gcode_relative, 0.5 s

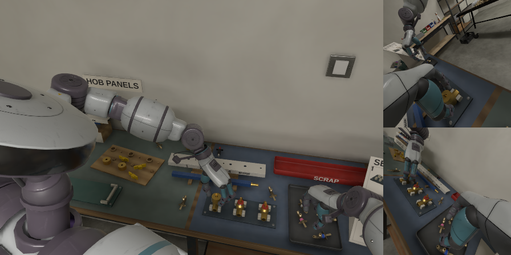R 689 -323 98, 3 12 -99, 70 70 11, 28, tips 21 24 153, 22 91 155, 9 54 93. L 620 5 58, 0 2 -100, 3 100 2, 39, tips 21 -29 153, 34 -88 155, 9 -88 154. Base. Camera -62 -386 954, 66 47 -59, 56 -83 -3

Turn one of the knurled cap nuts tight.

T1 G91 G1 X0.0 Y0.0 Z0.0 A0.0 B0.0 C0.0 S27.5
T2 G91 G1 X-1.9 Y-1.2 Z-0.6 A-0.1 B-0.2 C24.2 S39.4
